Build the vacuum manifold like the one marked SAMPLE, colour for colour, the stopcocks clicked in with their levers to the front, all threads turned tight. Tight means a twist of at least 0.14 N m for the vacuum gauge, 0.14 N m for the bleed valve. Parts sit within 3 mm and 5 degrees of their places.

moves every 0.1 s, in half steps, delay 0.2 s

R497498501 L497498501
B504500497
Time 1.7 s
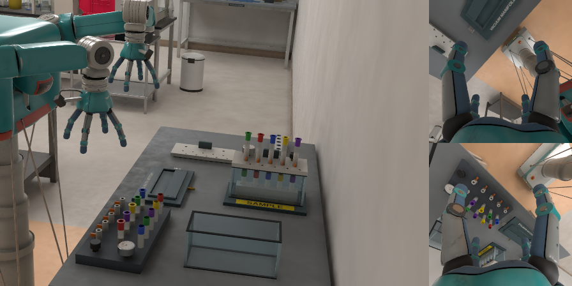C521 R438620562500600500516500599126t500427623i572500623m500572623r428500623e379570520 L450608654500600499484500401126t500573623i573500623m500427623r427500623e444571724

B514500488
R503498499 L503498499 B526499475
B538499462
R502500496 B550498453
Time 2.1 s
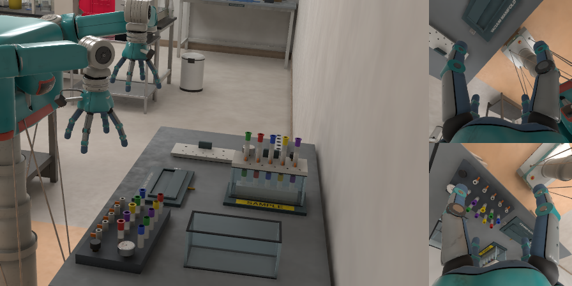C521 R439620560500600500518500598126t500427623i572500623m500572623r428500623e380570519 L453607652501600499482499402126t500573623i573500623m500427623r427500623e448571723

B557496448
R501500498 L503498497 B562495446
B563494451
B561492458
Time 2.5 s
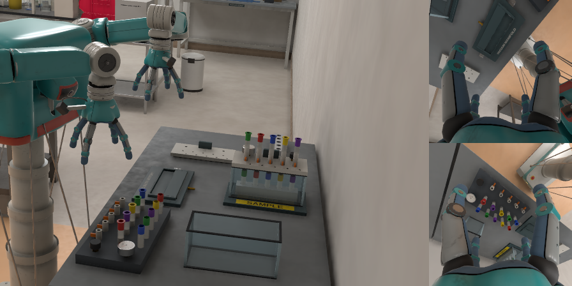C521 R445620543500600500533500594126t500427623i572500623m500572623r428500623e380570512 L473608631500600499467499406126t500573623i573500623m500427623r427500623e475571705

B556491466
B547490480
R499496502 L497498503 B536489492
L492496507 B524488503
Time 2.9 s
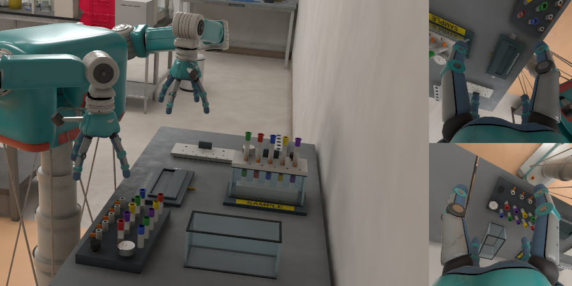C521 R449620522500600500549500587126t500427623i572500623m500572623r428500623e378570504 L492608604500600500451500413126t500573623i573500623m500427623r427500623e507571675

L492494507 B512488515
hold
hold
hold
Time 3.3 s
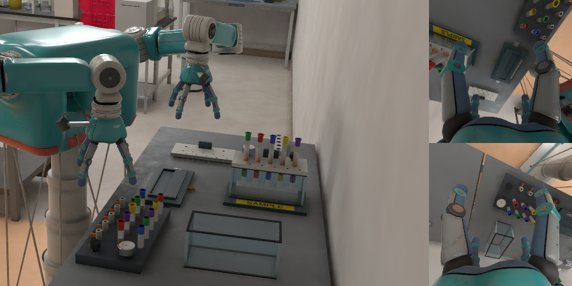C521 R454620518500600501550500587126t500427623i572500623m500572623r428500623e382570500 L498608599500600500450500413126t500573623i573500623m500427623r427500623e518571666

hold
hold
hold
hold
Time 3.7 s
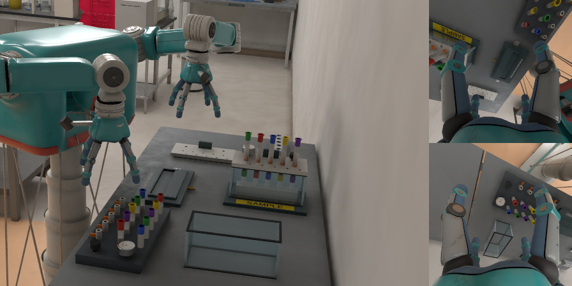C521 R454620518500600500550500587126t500427623i572500623m500572623r428500623e384570499 L498608600500600499450500413126t500573623i573500623m500427623r427500623e517571668

hold
hold
R482486496500498500500 L511496520500496500500t500496500i496500500m500504500r504500500e505488522 B500500500
R459470488500496500500 L522498538500492500500t500488500i488500500m500512500r512500500e510478546
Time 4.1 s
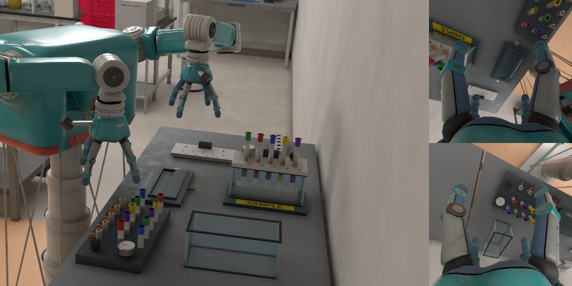C521 R454620518500600500550500587126t500427623i572500623m500572623r428500623e384570499 L498608600500600499450500413126t500573623i573500623m500427623r427500623e517571668

R437454485500496500500 L531508562500486500500t500488500i488500500m500512500r512500500
R428448479500494500500 L550526575500480500500t500490500i489500500m500511500r511500500
R425444473500492500500 L560536582500476500500t500493500i489500500m500511500r511500500
R417440474500490500500 L555536586500476500500t500495500i489500500m500511500r511500500
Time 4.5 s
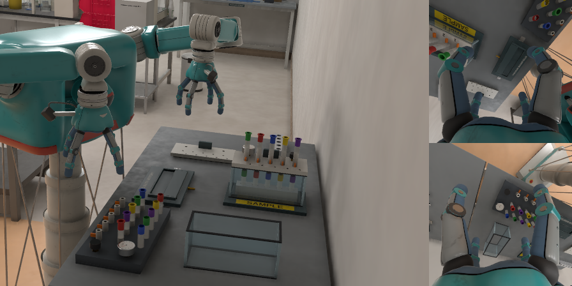C521 R444614515500600500547500588126t500427623i572500623m500572623r428500623e376568500 L503609610500600499457500410109t500561623i561500624m500439624r439500623e518569677

R412438476500492500500 L550534588500476500500t500495500i489500500m500511500r511500500
R415440475500492500500 L551536587500476500500t500495500i491500500m500509500r509500500
R424446474500492500500 L556536585500476500500t500493500i496500500m500504500r504500500
R431456478499494502500 L556536585500476500500t500492500i497500500m500503500r503500500
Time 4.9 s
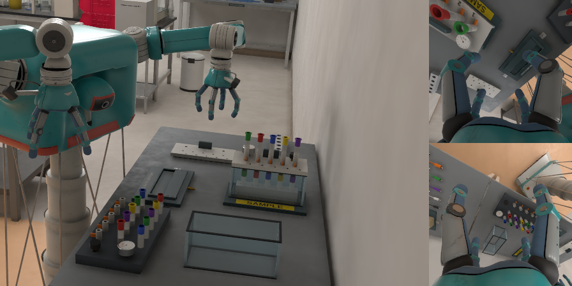C521 R427602509501600500542500591126t500427623i572500623m500572623r428500623e358563502 L515617628500600499474499403090t500554624i549500623m500451623r451500623e522574697

R446472484499496502500 L554536586502476501500t500498500i492500499m500508499r508500499
R465488491 L553536583500476500500t500483498i468500492m500532492r532500492
R485498495 L554536584500476500500t500497500i500500499m500500499r500500499
L554536584500478500500i508500501m500492501r492500501
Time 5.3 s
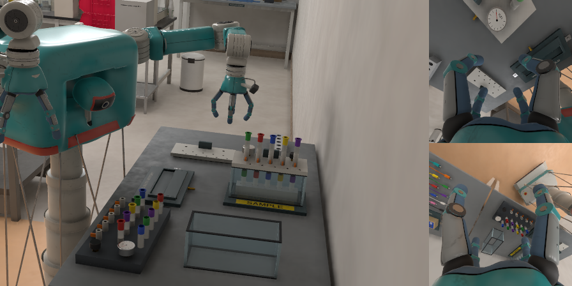C521 R414594505500600500538500593126t500427623i572500623m500572623r428500623e345562507 L528626646500600499492499400076t500548624i542500623m500458623r458500623e520578716

L556536585501476498500
L556536585501476498500t500503500i508500501r492500501
L554536584500476500500m500497500
L554536584500476500500
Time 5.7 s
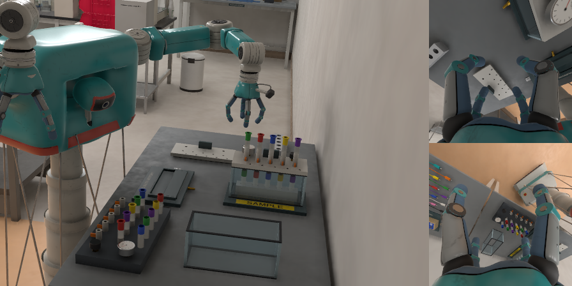C521 R413594504500600500538500593126t500427623i572500623m500572623r428500623e344562508 L540634664500600499509499400074t500544624i543500623m500457623r457500623e514579730

L554536584500476500500
L556536585500476500500
L554534584501478498500
L554536584501478498500
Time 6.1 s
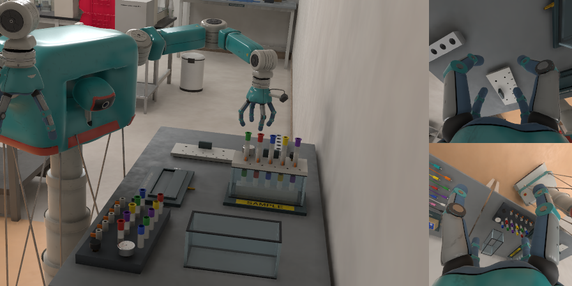C521 R413594504500600500538500593126t500427623i572500623m500572623r428500623e344562508 L552643682500600499527499404076t500545623i544500623m500455623r456500623e509581739

R497498501 L555536586500476500500
L555536586500476500500
L554536584501476498500
L553536581503476499500
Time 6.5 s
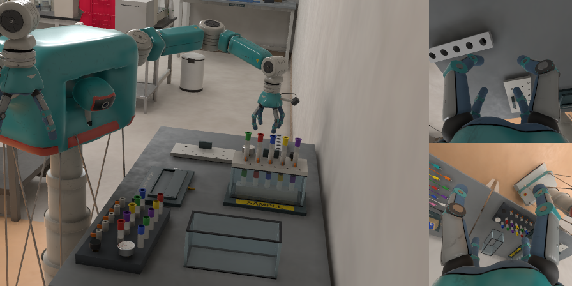C521 R413594504500600500538500593126t500427623i572500623m500572623r428500623e344562508 L564651701500600499543499410076t500545623i544500623m500455623r456500623e507583743

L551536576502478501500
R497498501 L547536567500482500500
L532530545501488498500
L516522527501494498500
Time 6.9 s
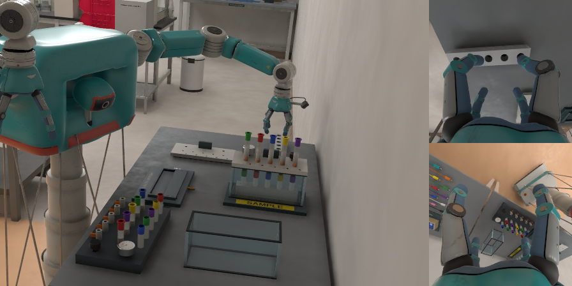C521 R413594504500600500538500593126t500427623i572500623m500572623r428500623e344562508 L575659718499600500558500418076t500545623i544500623m500455623r456500623e508588741

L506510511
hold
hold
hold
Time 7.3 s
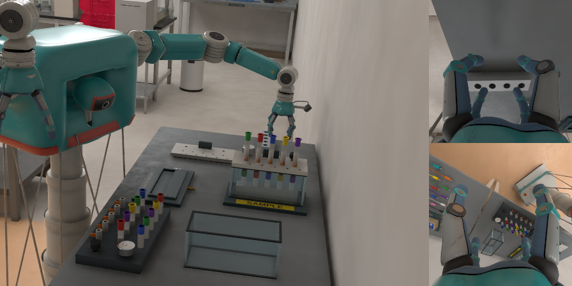C521 R413594504500600500538500593126t500427623i572500623m500572623r428500623e344562508 L578664723500600500561500421076t500545623i544500623m500455623r456500623e510592739

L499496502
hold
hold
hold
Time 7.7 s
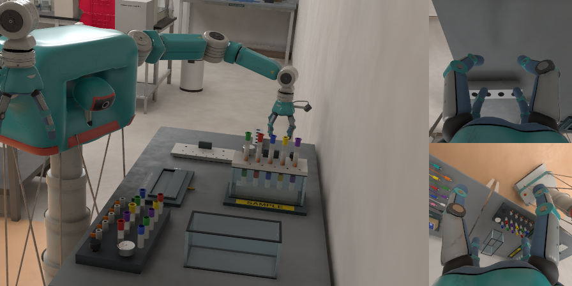C521 R413594504500600500538500593126t500427623i572500623m500572623r428500623e344562508 L578663723500600500561500421076t500545623i544500623m500455623r456500623e510592739

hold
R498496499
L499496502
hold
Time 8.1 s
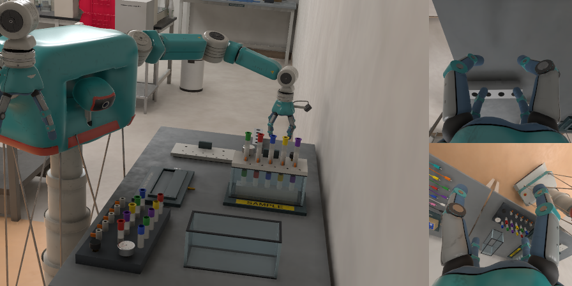C521 R413594504500600500538500593126t500427623i572500623m500572623r428500623e344562508 L578663723500600500561500421076t500545623i544500623m500455623r456500623e510592739

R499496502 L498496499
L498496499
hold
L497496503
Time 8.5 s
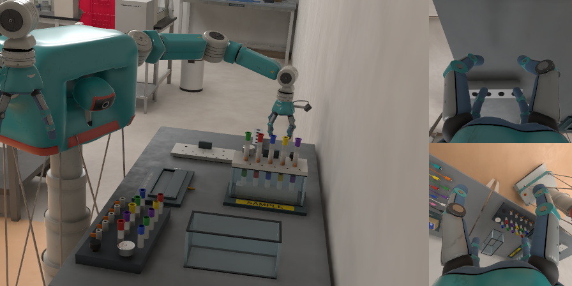C521 R413594504500600500538500593126t500427623i572500623m500572623r428500623e344561508 L578663723500600500561500421076t500545623i544500623m500455623r456500623e510592739

L485490509
L471484515500498500500
L452484529
L434492538
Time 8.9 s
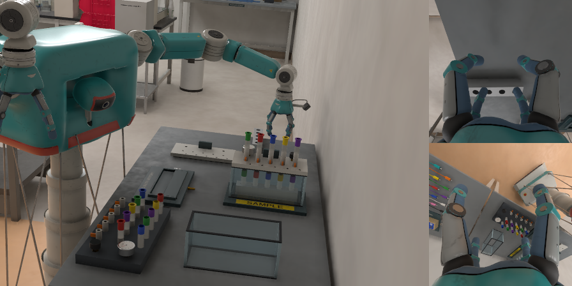C521 R413594504500600500538500593126t500427623i572500623m500572623r428500623e344561508 L576662724500600500561500421076t500545623i544500623m500455623r456500623e509591741

L432498539
L439504534
L459508523
L476510513
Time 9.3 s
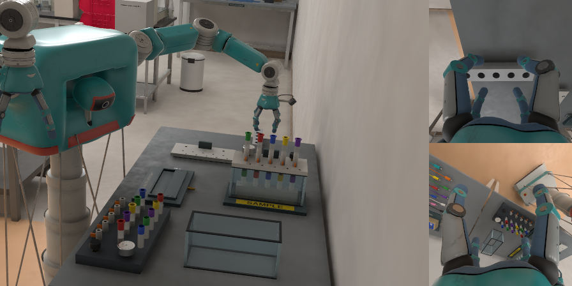C521 R413594505500600500538500593126t500427623i572500623m500572623r428500623e344561508 L564661731501600500562500421076t500545623i544500623m500455623r456500623e500584751

L490508507
hold
hold
hold
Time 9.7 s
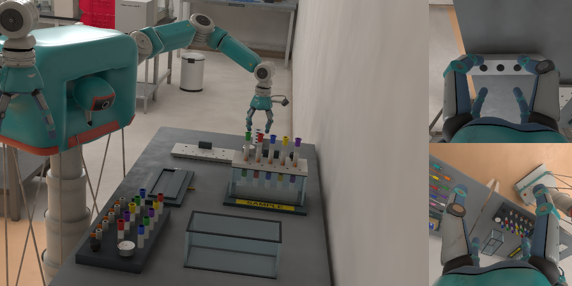C521 R413594504500600500538500593126t500427623i572500623m500572623r428500623e344561508 L559663734500600500562500421076t500545623i544500623m500455623r456500623e496581754

hold
L500512500
L500528500500498500500
L500538500
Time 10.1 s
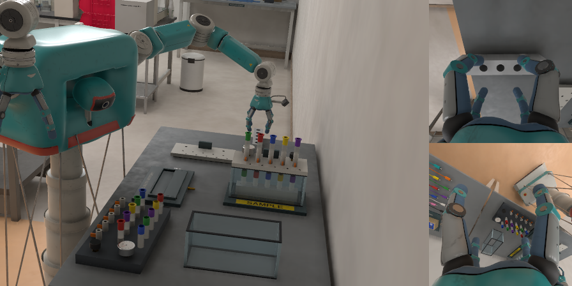C521 R413594504500600500538500593126t500427623i572500623m500572623r428500623e344561508 L559663734500600500562500421076t500545623i544500623m500455623r456500623e496581754

L499540502
L499532502e510512492
L499522502
hold
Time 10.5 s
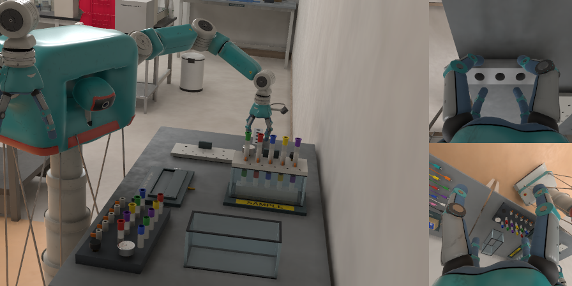C521 R413594504500600500538500593126t500427623i572500623m500572623r428500623e344561508 L559672734500600500562500422076t500545623i544500623m500455623r456500623e497585753

L498502499
hold
hold
Lt500495500i495500500m500505500r505500500
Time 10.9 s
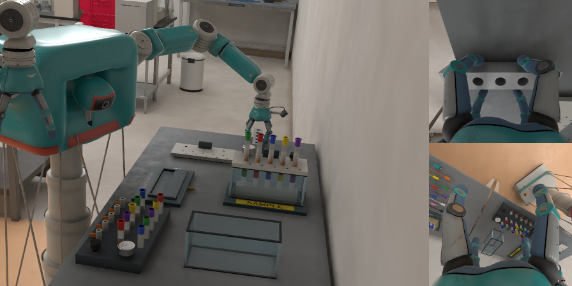C521 R413594504500600500538500593126t500427623i572500623m500572623r428500623e344561508 L559674734500600500562500422076t500545623i544500623m500455623r456500623e499586752

hold
Lt500495500i495500500m500505500r505500500
Lt500495500i495500500m500505500r505500500
Lt500495500i495500500m500505500r505500500
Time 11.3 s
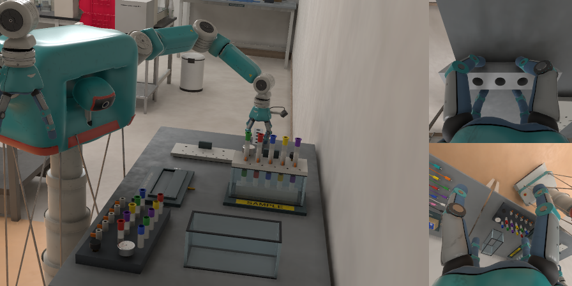C521 R413594504500600500538500593126t500427623i572500623m500572623r428500623e344561508 L560674734500600500562500422069t500541623i541500623m500459623r459500623e499586752

Lt500495500i495500500m500505500r505500500
Lt500494500i495500500m500505500r505500500
Lt500494500i495500500m500505500r505500500
Lt500494500i495500500m500505500r505500500
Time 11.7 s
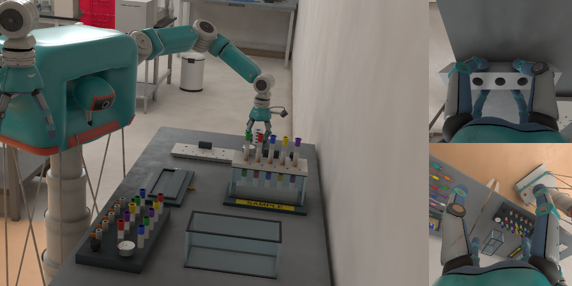C521 R413594504500600500538500593126t500427623i572500623m500572623r428500623e344561508 L560674734500600500562500422058t500535623i536500623m500464623r464500623e499586752

Lt500500499i495500500m500501500r501500500
Lt500493498i491500498m500509498r509500498
Lt500482493i476500490m500525490r525500490
Lt500472487i464500480m500537480r538500480
Lt500471486i463500478m500539478r539500478
L495488496i464500479m500537479
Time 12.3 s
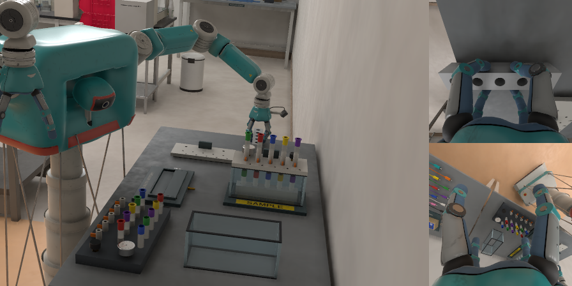C521 R413594504500600500538500593126t500427623i572500623m500572623r428500623e344561508 L560674734500600500562500422049t500530623i530500623m500468623r469500623e499586752

L490470489t500473487i464500480m500537480
L477458472
L458460448
L443468428499500502500
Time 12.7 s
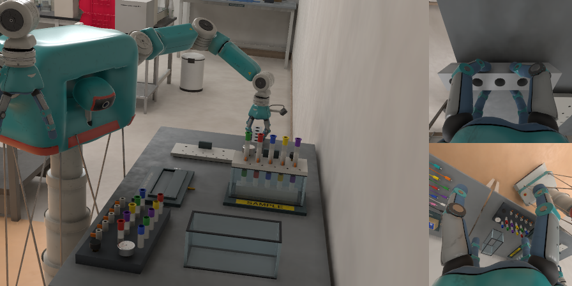C521 R413594504500600500538500593126t500427623i572500623m500572623r428500623e344561508 L558671732500600500562500422047t500530622i530500622m500469622r469500623e498584753

L434474418
L432478412
L430480411500502500500
L429480413
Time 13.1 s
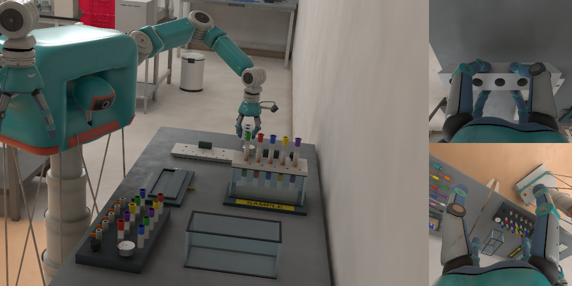C521 R413594504500600500538500593126t500427623i572500623m500572623r428500623e344561508 L546665716500600500562500422047t500530622i530500622m500469622r469500623e495578755

L429480413
L432482412
L432482412
L432486412499502502500
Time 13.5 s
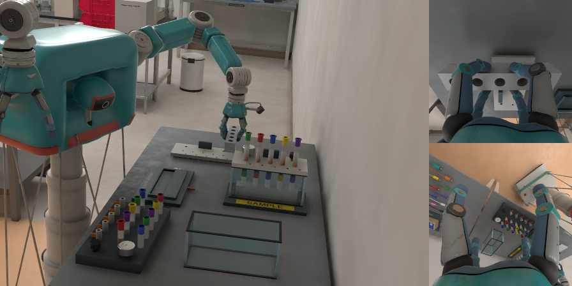C521 R413594504500600500538500593126t500427623i572500623m500572623r428500623e344561508 L531661697500600500562500421047t500530622i530500622m500469622r469500623e496578754

L429490413e541528463
L429494413e546536451
L429498413e550544437
L429502413e552552425
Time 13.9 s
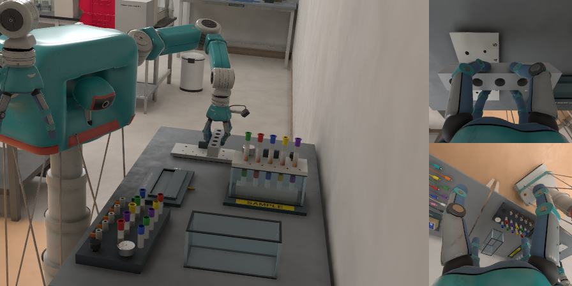C521 R413594504500600500538500593126t500427623i572500623m500572623r428500623e344561508 L517659678500600500561500421047t500530622i530500622m500469622r469500623e503583748

L432502412e550552413
L432502412500502500500
L429502413
L429502413
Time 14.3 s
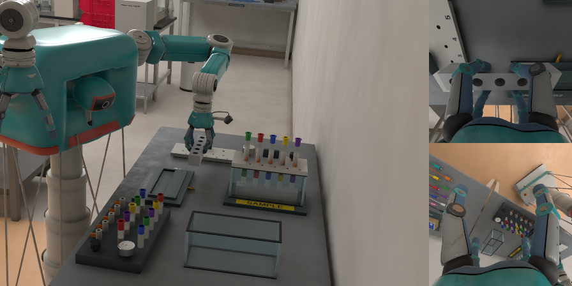C521 R413594504500600500538500593126t500427623i572500623m500572623r428500623e344561508 L502660659500600500561500421047t500530622i530500622m500469622r469500623e514594732

L432502412
L433504415
L437506421498502499500
L449510438
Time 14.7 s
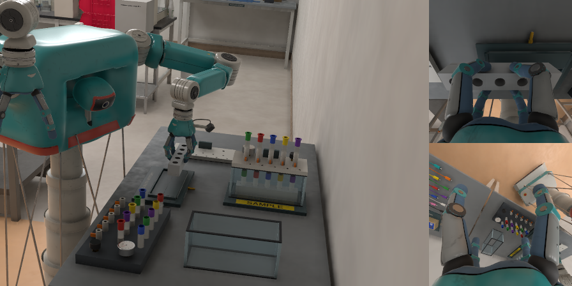C521 R413594504500600500538500593126t500427623i572500623m500572623r428500623e344561508 L487661640499600500560500420047t500530622i530500622m500469622r469500623e521605708

L465516460
L482514481e492510468
hold
L498498499
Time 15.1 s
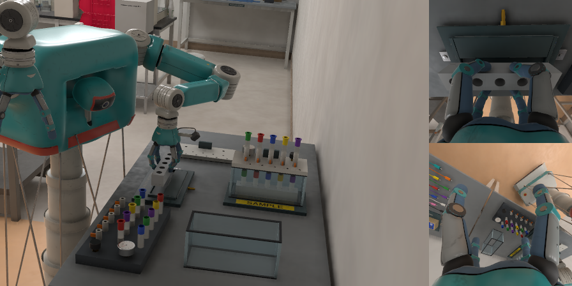C521 R413594504500600500538500593126t500427623i572500623m500572623r428500623e344561508 L478665628500600499560500420047t500530622i530500622m500469622r469500623e520611689

hold
hold
hold
hold
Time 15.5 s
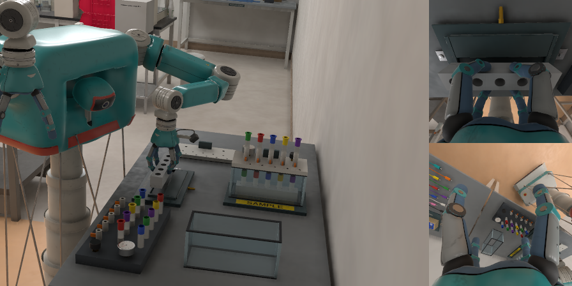C521 R413594504500600500538500593126t500427623i572500623m500572623r428500623e344561508 L478665628500600499560500420047t500530622i530500622m500469622r469500623e519611687

hold
L501508498
L502518495502498501500
L502522496m499537480
